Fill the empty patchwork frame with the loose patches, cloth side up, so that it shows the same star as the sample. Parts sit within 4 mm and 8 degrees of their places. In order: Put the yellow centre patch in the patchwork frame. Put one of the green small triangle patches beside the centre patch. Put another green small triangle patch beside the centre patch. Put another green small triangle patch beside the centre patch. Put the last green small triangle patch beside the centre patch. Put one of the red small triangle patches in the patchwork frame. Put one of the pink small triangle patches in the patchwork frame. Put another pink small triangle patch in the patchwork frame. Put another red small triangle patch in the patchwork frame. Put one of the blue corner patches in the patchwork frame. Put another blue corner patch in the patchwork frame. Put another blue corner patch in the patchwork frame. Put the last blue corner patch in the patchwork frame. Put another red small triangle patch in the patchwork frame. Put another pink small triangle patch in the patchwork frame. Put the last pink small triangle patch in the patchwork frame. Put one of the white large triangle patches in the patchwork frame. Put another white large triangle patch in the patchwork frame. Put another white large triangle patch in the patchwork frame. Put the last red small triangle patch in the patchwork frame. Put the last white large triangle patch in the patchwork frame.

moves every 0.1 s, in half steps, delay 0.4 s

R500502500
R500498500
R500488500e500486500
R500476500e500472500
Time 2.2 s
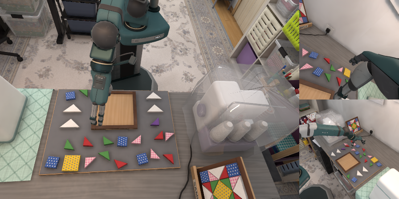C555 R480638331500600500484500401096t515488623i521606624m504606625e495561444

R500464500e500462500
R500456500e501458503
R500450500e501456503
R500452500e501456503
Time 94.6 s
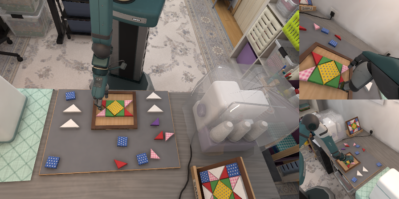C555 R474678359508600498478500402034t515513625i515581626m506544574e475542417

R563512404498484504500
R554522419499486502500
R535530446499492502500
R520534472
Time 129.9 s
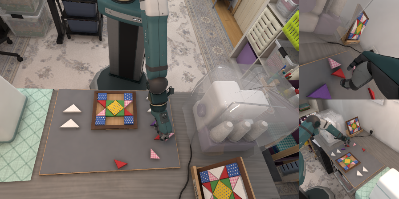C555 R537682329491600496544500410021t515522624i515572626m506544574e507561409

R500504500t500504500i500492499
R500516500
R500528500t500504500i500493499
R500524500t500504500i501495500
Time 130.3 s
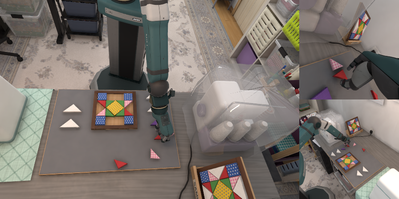C555 R538684328491600496544500410021t515522624i515572626m506544574e508564408

R499514502t500504500
Rt500504500i500496500
Rt500501500i500498500
Rt500502499i500496498m500500498
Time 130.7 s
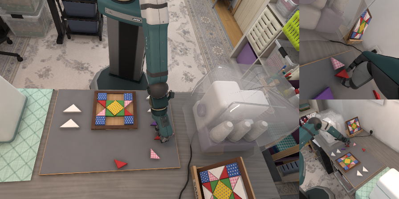C555 R538688328491600496544500410013t515526624i515564625m506544574e508566407

Rm500500497
Rt500505499i500495499m500500497
R500502500499496502500m500500497
R502502501492480512500m500500497
R503504504485464522500i501496499
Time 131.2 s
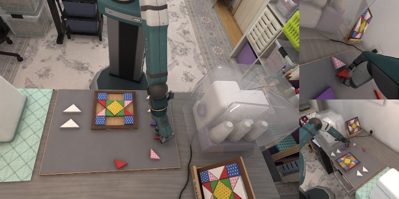C555 R538688328492600496544500410010t515528624i515562625m506544574e508567407

R504504506480456528500
R502504505479460526500
R501504503486476516500
R502502501
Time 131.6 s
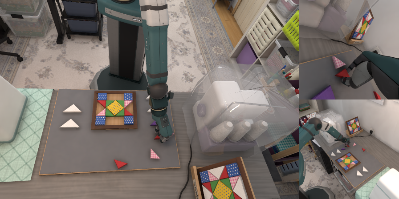C555 R538688328488599493549500413009t515528624i515561625m506544570e509567407

R500486500499498502500
R500470500
R496462505
R489464510
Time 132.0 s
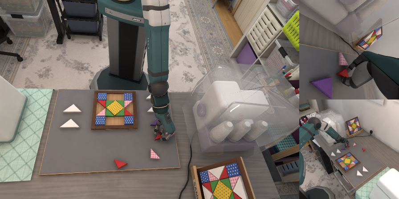C555 R538688329476594475570500429009t515529624i516561625m506544569e510566407

R471470528500504500500
R452476546500506500500
R433486561500508500500
R422496572501508503500
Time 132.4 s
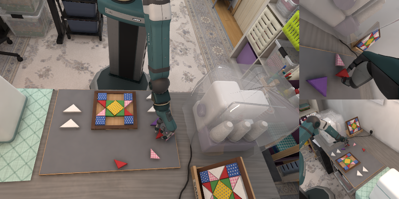C555 R538684329475594475571500430009t515529624i516561625m506544569e509562409

R417502578501510503500
R414504579499510502500
R415504577499512502500
R416504575502512501500
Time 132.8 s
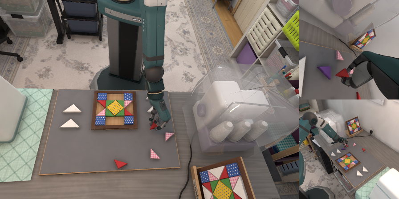C555 R531677336475593475569499428009t515529624i516561625m506544569e505552413

R415502577502514501500
R416502575499516502500
R421508569499514502500
R432514559501514503500
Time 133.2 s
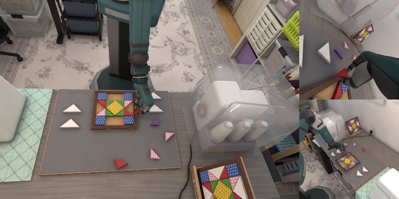C555 R511677355472593476563499422009t515529624i516561625m506544569e498544417

R450522541502510501500
R468526525502506501500
R483518512
hold
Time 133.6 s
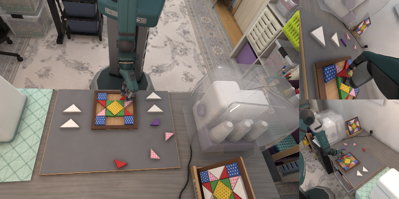C555 R496677370470593479556499417009t515529624i516561625m506544569e490541418

Rt501504499
R498502499500500500500
hold
hold
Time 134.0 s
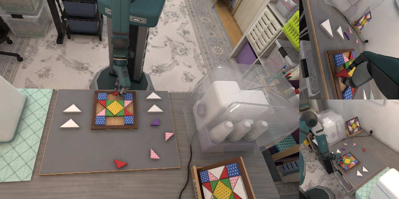C555 R488681378468593482550500413009t515529624i516561625m506544569e487543416

R499502497503508495500
R499502497504512491500
R500508500503510493500
R500514500
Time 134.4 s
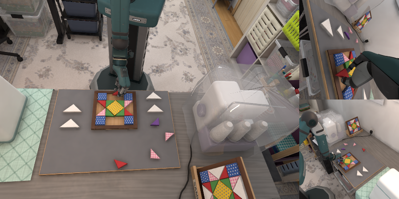C555 R487681378467593482550500413009t515529624i516561625m506544569e486543416

R500516500
R500514500
R500510500
hold
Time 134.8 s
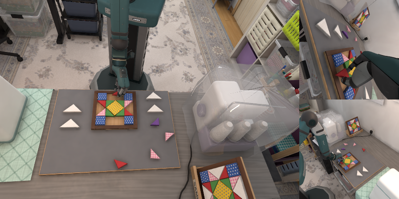C555 R487682378471594485545500411009t515529624i516561625m506544569e486543416

hold
hold
Rt501502500i500498500
Rt500501500i500499500
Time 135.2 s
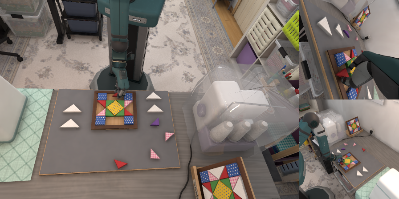C555 R487684378471595486544500410009t515529624i516561625m506544569e486546414

Rt500498500i500502500
Rt500496500i500504500
hold
Rt500499500i500504500m500500501
